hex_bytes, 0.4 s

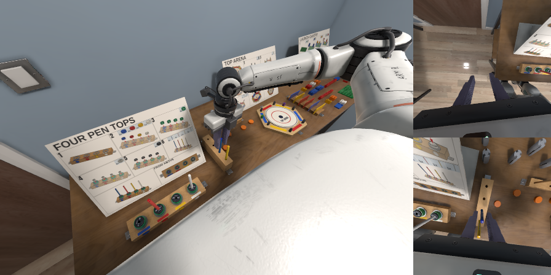R 56 447 338, 0 100 0, 80 0 60, 27. L -491 261 -85, 0 100 0, 70 0 72, 44. Base. Head -34 51. Camera 568, 0 77 63, 100 0 0

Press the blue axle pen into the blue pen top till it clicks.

8007FD7CD800800800FFF800800800800800800A8C800800800800800
